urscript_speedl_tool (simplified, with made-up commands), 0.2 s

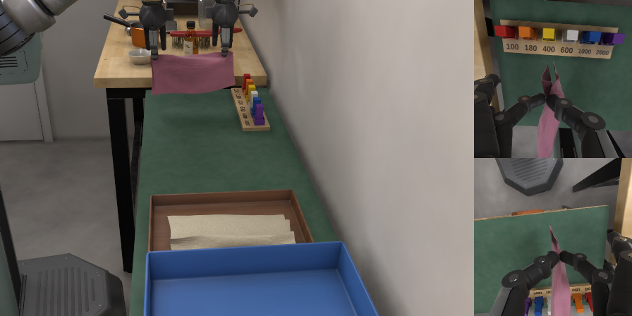R -225 485 1473, 0 100 1, -9 -1 100, 0, tips 0 -1 144, 23 78 145, 0 16 146, -23 78 145. L -22 479 1496, 1 100 1, 11 1 -99, 0, tips 0 0 143, 23 -77 145, 0 -17 145, -23 -87 141. Base. Camera 664, 2 49 87, 100 -3 0

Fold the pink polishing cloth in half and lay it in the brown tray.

right: speedl(in_tool([0.003, 0.011, 0.001, 0.01, 0.00, 0.00]), a=5)
right: rq_move(255)
right: set_thumb([0.000, 0.000, 0.000])
right: set_index([0.000, 0.000, 0.000])
right: set_middle([0.000, 0.000, 0.000])
right: set_ring([0.000, 0.000, 0.000])
left: speedl(in_tool([-0.003, -0.011, 0.000, -0.01, 0.00, 0.00]), a=5)
left: rq_move(255)
left: set_thumb([0.000, 0.000, 0.000])
left: set_index([0.000, 0.000, 0.000])
left: set_middle([0.000, 0.000, 0.000])
left: set_ring([0.000, 0.000, 0.000])
set_base([0.008, -0.031, -0.06])
